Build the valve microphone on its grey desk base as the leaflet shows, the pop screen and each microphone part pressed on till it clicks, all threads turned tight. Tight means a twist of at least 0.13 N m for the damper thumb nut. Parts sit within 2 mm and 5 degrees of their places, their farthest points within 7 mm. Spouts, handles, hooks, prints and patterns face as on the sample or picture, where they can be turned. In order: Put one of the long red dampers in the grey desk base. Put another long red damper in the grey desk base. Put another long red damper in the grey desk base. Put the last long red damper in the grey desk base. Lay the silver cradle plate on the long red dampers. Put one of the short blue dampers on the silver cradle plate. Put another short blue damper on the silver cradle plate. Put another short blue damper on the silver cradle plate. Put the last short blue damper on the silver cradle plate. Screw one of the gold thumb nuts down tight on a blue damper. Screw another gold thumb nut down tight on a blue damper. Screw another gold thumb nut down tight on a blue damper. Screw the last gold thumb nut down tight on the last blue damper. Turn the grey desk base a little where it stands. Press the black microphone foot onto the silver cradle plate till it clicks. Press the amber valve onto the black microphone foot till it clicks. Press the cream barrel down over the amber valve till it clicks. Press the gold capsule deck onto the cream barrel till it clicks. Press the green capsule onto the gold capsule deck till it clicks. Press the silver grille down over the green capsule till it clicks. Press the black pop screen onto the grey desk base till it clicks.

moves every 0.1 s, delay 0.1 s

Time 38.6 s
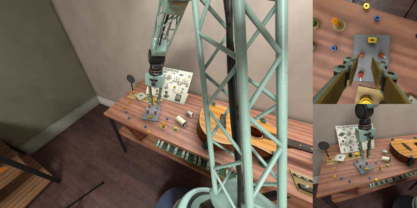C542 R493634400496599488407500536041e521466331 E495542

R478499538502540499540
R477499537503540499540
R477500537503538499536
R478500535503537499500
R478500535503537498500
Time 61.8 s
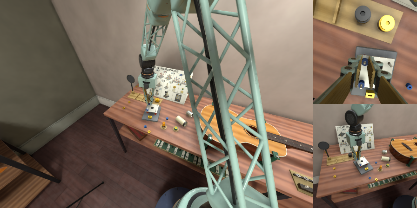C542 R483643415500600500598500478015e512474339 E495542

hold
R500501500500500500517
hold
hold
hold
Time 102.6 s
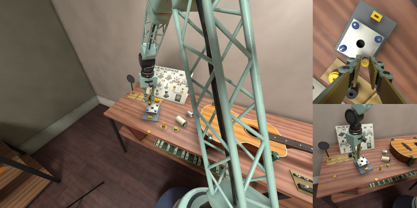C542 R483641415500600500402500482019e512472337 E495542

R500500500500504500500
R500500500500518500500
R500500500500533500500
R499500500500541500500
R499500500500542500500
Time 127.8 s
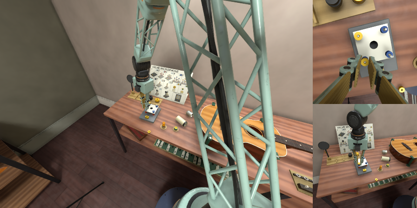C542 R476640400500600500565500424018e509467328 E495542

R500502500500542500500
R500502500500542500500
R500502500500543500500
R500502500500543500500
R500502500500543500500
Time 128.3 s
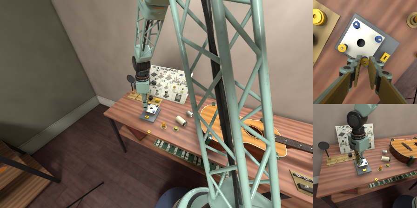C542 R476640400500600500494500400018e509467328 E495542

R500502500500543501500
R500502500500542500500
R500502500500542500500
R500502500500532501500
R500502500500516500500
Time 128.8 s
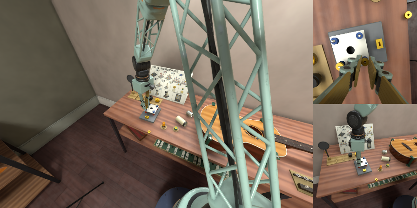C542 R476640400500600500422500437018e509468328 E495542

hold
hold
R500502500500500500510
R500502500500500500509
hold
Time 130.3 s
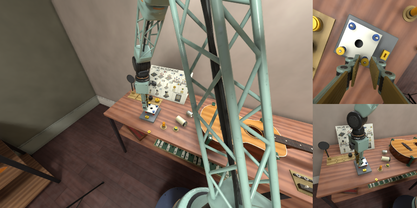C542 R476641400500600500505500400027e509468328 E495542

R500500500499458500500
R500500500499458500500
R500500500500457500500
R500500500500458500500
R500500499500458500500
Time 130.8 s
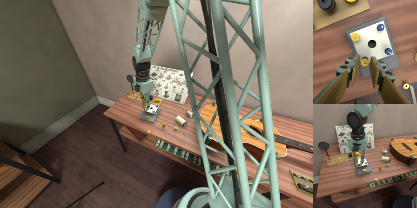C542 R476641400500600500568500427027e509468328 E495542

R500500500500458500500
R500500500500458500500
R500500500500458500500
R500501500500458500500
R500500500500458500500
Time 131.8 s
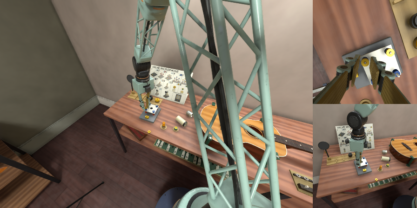C542 R476641399500600500570500571027e509468328 E495542

R501500500500458500500
R500500500500458500500
R500500500500458500500
R500500500500458500500
R500500500500458500500
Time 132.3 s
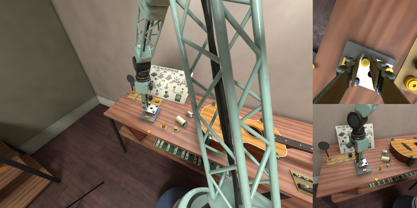C542 R477641400500600500508500600027e509468328 E495542

R500500500500458500500
R500500500500458500500
R500500500500458500500
R500500500500458500500
R500500501500458500500
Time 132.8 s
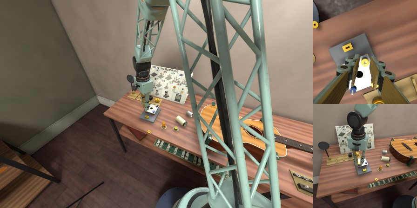C542 R477641399500600500437500577027e509468328 E495542

R500500501500458500500
R500500500500458500500
R500500500500458500500
R500500500500458500500
R500500500500458500500
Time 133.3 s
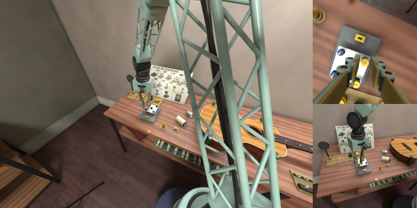C542 R477641400500600500401500511027e509468329 E495542

R500500500500469500500
R500500500500485500500
hold
hold
R500500500500501500472
hold
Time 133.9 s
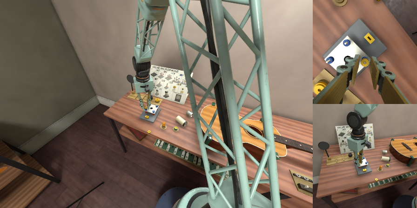C542 R477641400500600500403500475027e509468329 E495542

hold
hold
R500500500500503500500
R500500500500518500500
R500500500500533500500
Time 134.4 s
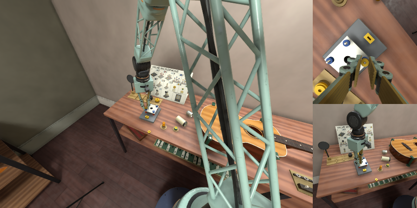C542 R477641400500600500403500477019e509468329 E495542

R500500500500541500500
R500500500500542500500
R500500500500542500500
R500500500500542500500
R500500500500542500500
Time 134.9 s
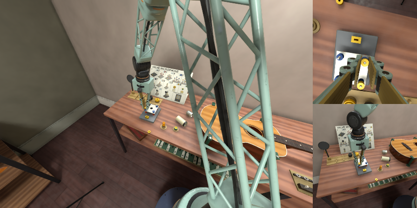C542 R477641400500600500410500544018e509468329 E495542

R500500500501542500500
R500500500501542500500
R500500500500542500500
R500500500500542500500
R500500499500542500500
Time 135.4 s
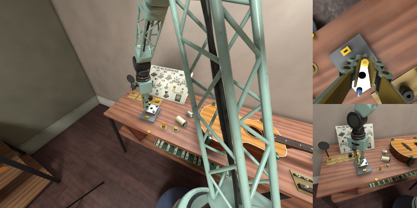C542 R477641400500600500467500594018e509468329 E495542

R500500499500542500500
R500500499500542500500
R500500499500542500500
R500500499500543500500
R500500499500542500500
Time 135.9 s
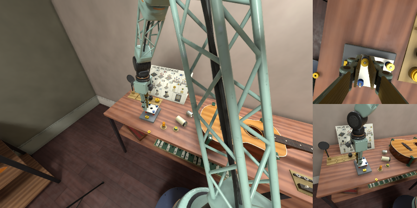C542 R476641400500600500542500591018e509468328 E495542

R500500499500542500500
R500500499500542500500
R500500499500542500500
R500500499500542500500
R500500499500542500500
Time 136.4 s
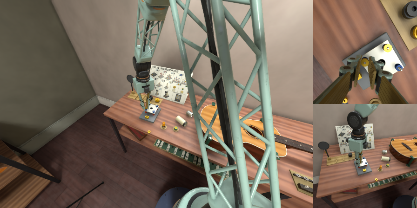C542 R477641400500600500593500536018e509468328 E495542

R499500499500543500500
R499500499500543500500
R499500499500542500500
R500500499500542500500
R500500500499542500500
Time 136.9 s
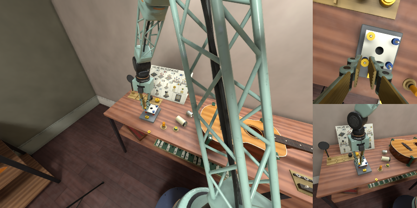C542 R476641400500600500592500461018e509468328 E495542

R499500500499542500500
R499500500499542500500
R499500500499542500500
R500500500499542500500
R499500500499542500500
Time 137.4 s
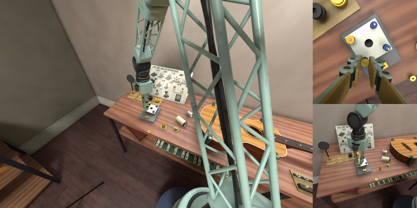C542 R476641400500600500532500405018e509468328 E495542

R500500500500542500500
R500500500500542500500
R500500500499542500500
R500500500500543500500
R500500500500542500500
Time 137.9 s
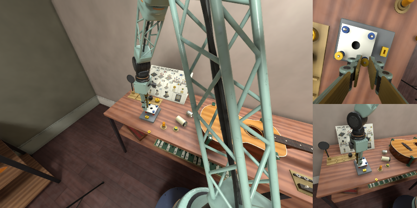C542 R476641400500600500464500407018e509468328 E495542

R500500500500542501500
R500500500500531501500
R500500500500515500500
hold
hold
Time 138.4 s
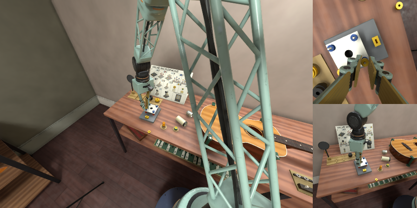C542 R476641400501600500418501443018e509468328 E495542

R500500500500500500510
R500500501500499501508
hold
R500500500
R500500499500497500500
R500500500500483500500
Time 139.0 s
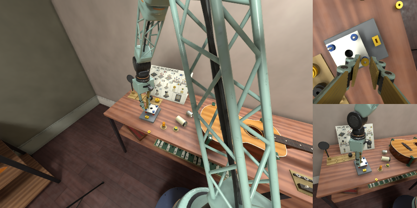C542 R476641400500600500418500443026e509468329 E495542

R500500500500467500500
R500500500500459500500
R500500500500458500500
R500500500500458500500
R500500500500458500500
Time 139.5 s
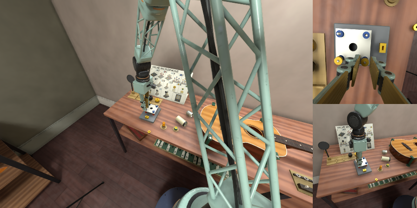C542 R476641400500600500460500408027e509468329 E495542

R500500499500458500500
R500500500500457499500
R500500500500457499500
R500500500500458500500
R500500500500458500500
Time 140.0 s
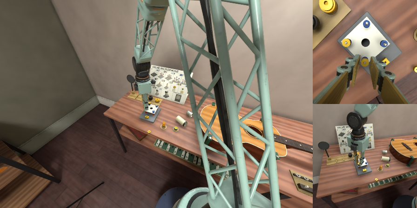C542 R476641400500600500535500406027e509468329 E495542

R500500500500458500500
R500500500500458500500
R500500500500458500500
R500500500500458500500
R500500499500458500500
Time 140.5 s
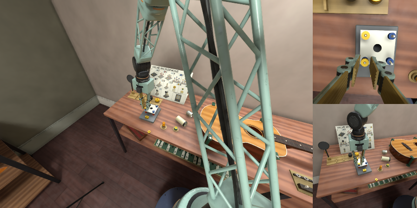C542 R476641400500600500591500458026e509468328 E495542

R501500499500458500500
R500500500500458500500
R500500501500458500500
R500500500500458500500
R500500500500458500500
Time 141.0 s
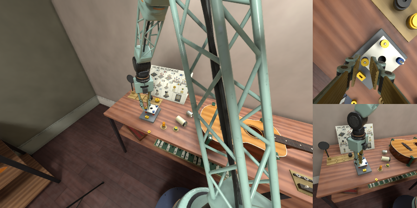C542 R476641399500600500594500533027e509468328 E495542

R500500500500458500500
R500500500500457499500
R501500500500458500500
R500500500500458500500
R501500500500458500500
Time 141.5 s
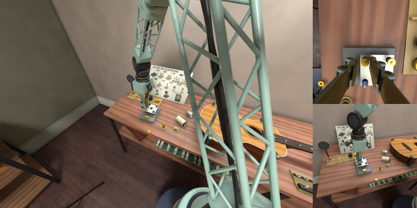C542 R477641399500600500545500589027e509468329 E495542

R499500500500458500500
R500500500500458500500
R500500500500458500500
R500500500500458500500
R500500501500458500500
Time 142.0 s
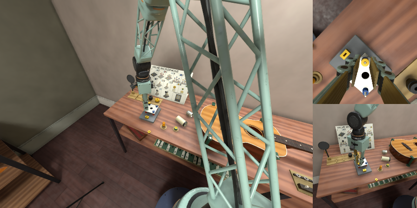C542 R477641399500600500470500595026e509468329 E495542

R500500501500458500500
R500500500500458500500
R500500500500457500500
R500500500500457500500
R500500500500458500500
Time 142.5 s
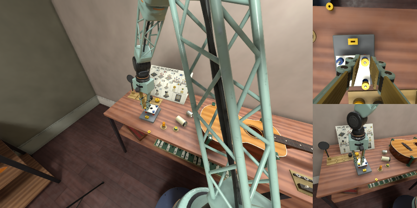C542 R477641400500600500412500547027e509468329 E495542

R500500500500458500500
R500500500500458500500
R500500500500469500500
R500500500500485500500
hold
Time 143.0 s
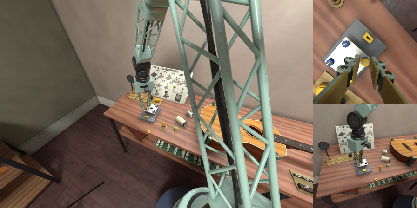C542 R476641400500600500403500478027e509468329 E495542

hold
R500500500500501500473
hold
hold
hold
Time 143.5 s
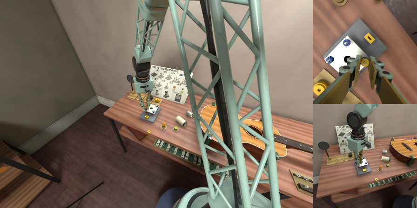C542 R476641400500600500403500475019e509468329 E495542

R500500500500503500500
R500499500500518500500
R500499500500533500500
R500499500500541500500
R500500500500542500500
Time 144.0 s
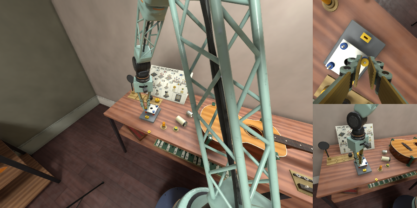C542 R476641400500600500400500499018e509468329 E495542

R500500500500543500500
R500500500500542500500
R500500500500542500500
R500500500500542500500
R500500500500542500500
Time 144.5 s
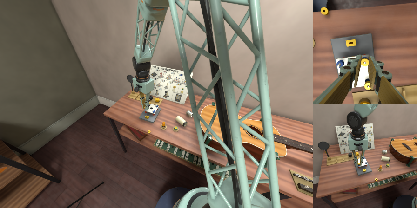C542 R477641400500600500433500574018e509468329 E495542

R500500500501542500500
R500500499501543500500
R500500499500542500500
R500500499501542500500
R500499500501542500500
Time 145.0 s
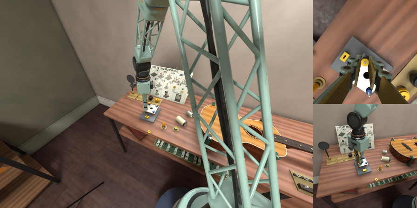C542 R477641400500600499496501600018e509468329 E495542

R500499500500542500500
R500500500501542500500
R500500500501542499500
R500499500500542499500
R500499500500542499500
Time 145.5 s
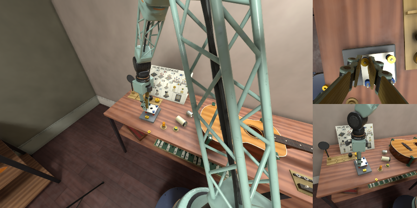C542 R476641399500600500567500574018e509468329 E495542

R500499500500542499500
R500499500500542499500
R500500500500542499500
R500500500500543499500
R500500500500542499500
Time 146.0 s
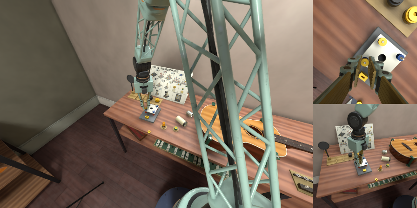C542 R476641399499600500600500507018e509468328 E495542

R500500500500542499500
R500500500499542500500
R500500500499542500500
R500500500499542500500
R500500500499543500500
